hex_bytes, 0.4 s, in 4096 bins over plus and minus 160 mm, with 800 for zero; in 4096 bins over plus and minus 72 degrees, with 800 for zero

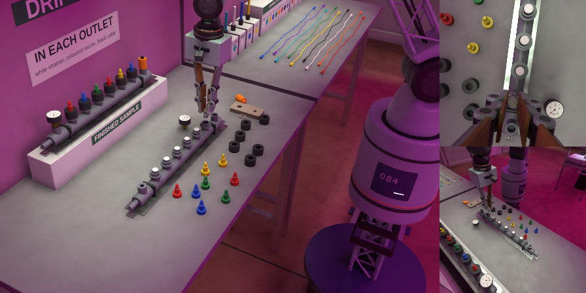R -11 777 1290, 0 100 -2, -89 1 46, 17. Base. Camera 919, 2 59 81, 100 -4 0

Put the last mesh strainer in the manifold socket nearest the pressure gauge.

779843834800800800EA6800800800
